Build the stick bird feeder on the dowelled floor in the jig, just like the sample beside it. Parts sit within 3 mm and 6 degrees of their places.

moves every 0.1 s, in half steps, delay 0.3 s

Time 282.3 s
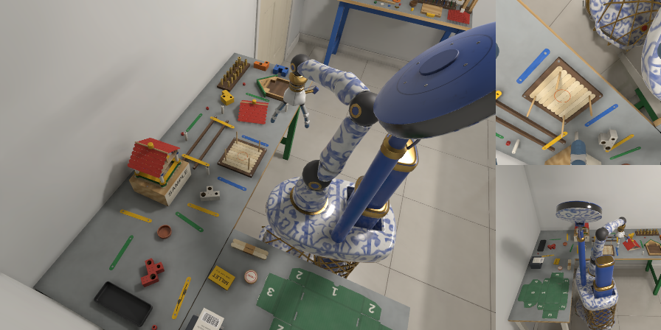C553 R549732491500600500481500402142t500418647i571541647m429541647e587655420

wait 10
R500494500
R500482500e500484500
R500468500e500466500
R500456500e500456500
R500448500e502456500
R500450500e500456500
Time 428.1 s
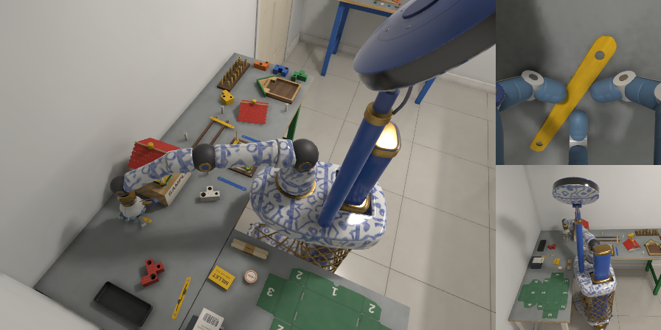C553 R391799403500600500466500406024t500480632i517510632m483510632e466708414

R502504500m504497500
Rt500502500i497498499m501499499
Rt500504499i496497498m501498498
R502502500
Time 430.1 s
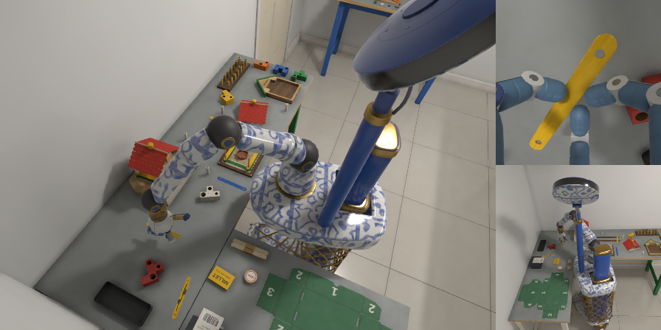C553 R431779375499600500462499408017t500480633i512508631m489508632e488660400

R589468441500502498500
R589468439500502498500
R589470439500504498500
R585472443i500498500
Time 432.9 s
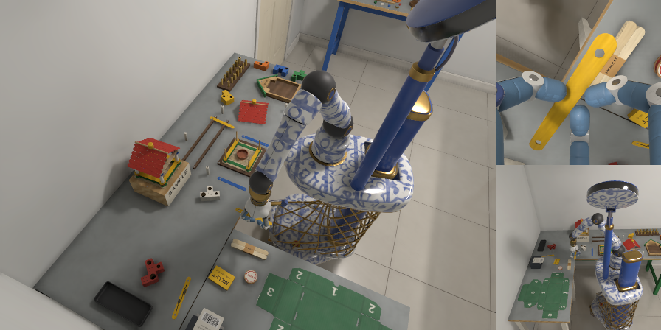C553 R513764387500600500457500410017t500480633i512508632m489508632e552644431

B497494500
B502494500
B507487500
R500500502 B512476499
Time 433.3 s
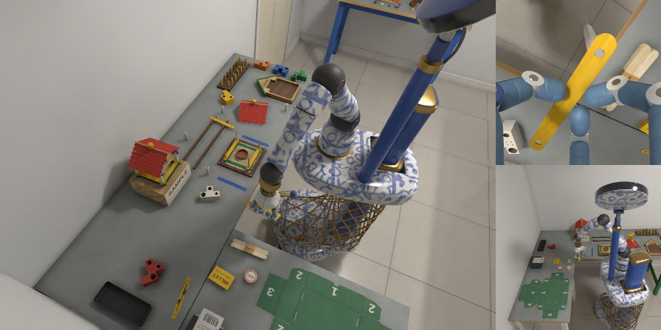C553 R520764395500600500457499410017t500480633i512508632m489508632e560644439

B517466499
B521457499
B524451500
B527445500
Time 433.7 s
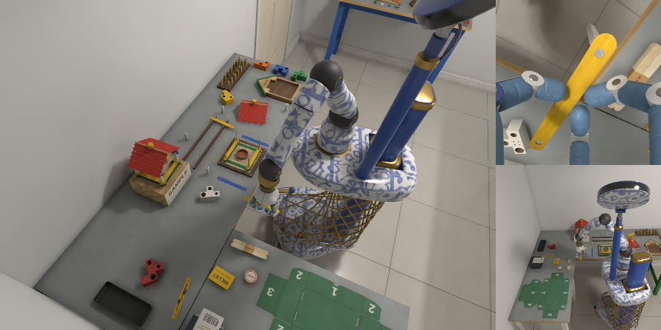C553 R519764400500600500457500410017t500480633i512508632m489508632e558645444

B529442499
B530440499
B530440499
B529442499
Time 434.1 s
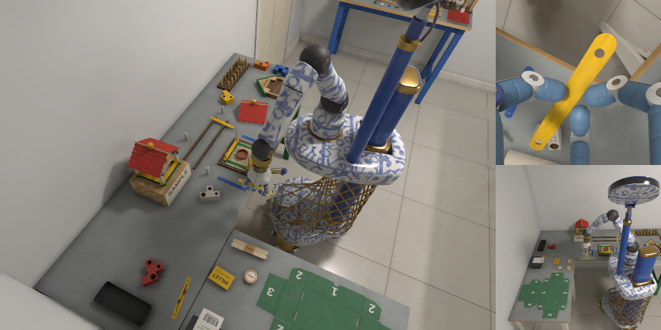C553 R513764423500600500457500410017t500480633i512508632m489508632e552645466

B528445499
B525450499
B521457499
B517466500
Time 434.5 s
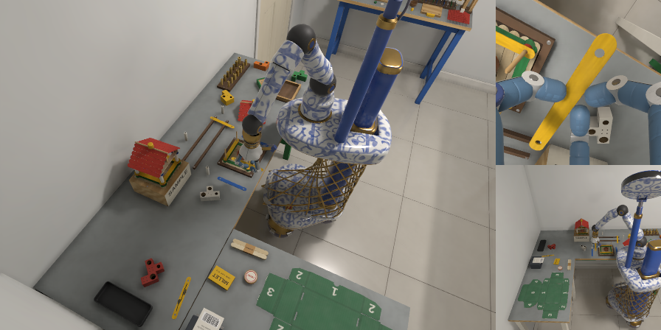C553 R504764454500600500457500410017t500480633i512508632m489508632e542645500

B512475500
B507485500
hold
hold
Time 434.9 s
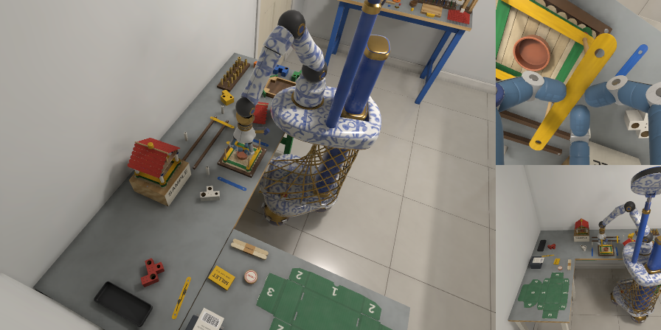C553 R498764472500600499457499410017t500480633i512508632m489508632e537645517

R498514496 B500500500
R496526498
R494530498500498500500
R498526498
